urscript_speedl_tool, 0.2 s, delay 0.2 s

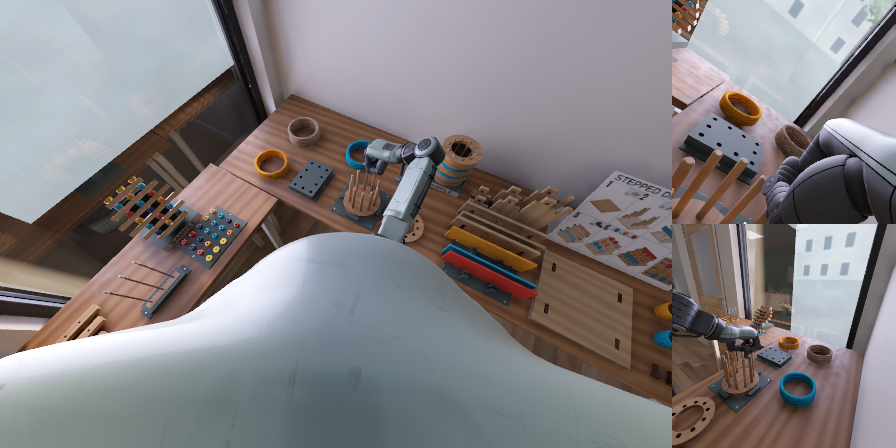R 127 725 587, -19 97 16, -74 -24 63, 0, tips 41 70 100, 25 47 145, 7 52 90, -14 49 80. Base. Head 5 64. Camera 1712, 0 90 44, 100 0 0

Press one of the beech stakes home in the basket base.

speedl(in_tool([0.002, -0.001, 0.011, 0.00, 0.00, 0.00]), a=5)
rq_move(255)
set_thumb([0.000, 0.000, 0.000])
set_index([0.003, -0.010, -0.005])
set_middle([0.000, 0.000, 0.000])
set_ring([0.000, 0.000, 0.000])
set_base([0.000, 0.000, 0.00])
set_head([0.00, 0.00])
